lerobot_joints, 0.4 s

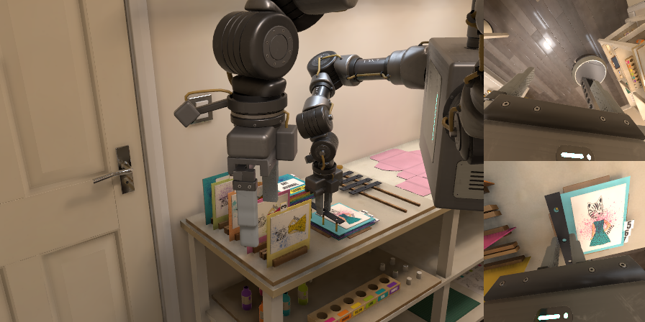R joints 84 36 -118 124 -72 -22 37, 376 -278 868, 1 -11 -99, -64 -77 8, 21. L joints -7 134 10 112 -71 39 126, 384 502 1246, 0 0 -100, 0 -100 0, 110. Torso joints 810. Base. Camera 258 1029 1521, 25 -90 -35, -97 -25 -4
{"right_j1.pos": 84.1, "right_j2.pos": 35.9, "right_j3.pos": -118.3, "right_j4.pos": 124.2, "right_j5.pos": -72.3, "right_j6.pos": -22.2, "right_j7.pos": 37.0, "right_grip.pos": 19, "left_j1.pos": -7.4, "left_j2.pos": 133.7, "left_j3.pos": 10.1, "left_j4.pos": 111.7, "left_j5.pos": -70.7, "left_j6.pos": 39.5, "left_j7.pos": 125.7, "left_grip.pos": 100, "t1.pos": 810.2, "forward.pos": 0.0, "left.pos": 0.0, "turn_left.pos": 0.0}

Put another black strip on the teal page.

{"right_j1.pos": 82.5, "right_j2.pos": 35.6, "right_j3.pos": -118.5, "right_j4.pos": 122.5, "right_j5.pos": -71.3, "right_j6.pos": -23.4, "right_j7.pos": 35.6, "right_grip.pos": 0, "left_j1.pos": -7.4, "left_j2.pos": 133.7, "left_j3.pos": 10.1, "left_j4.pos": 111.7, "left_j5.pos": -70.7, "left_j6.pos": 39.5, "left_j7.pos": 125.6, "left_grip.pos": 100, "t1.pos": 810.1, "forward.pos": -0.3, "left.pos": 0.0, "turn_left.pos": 0.0}
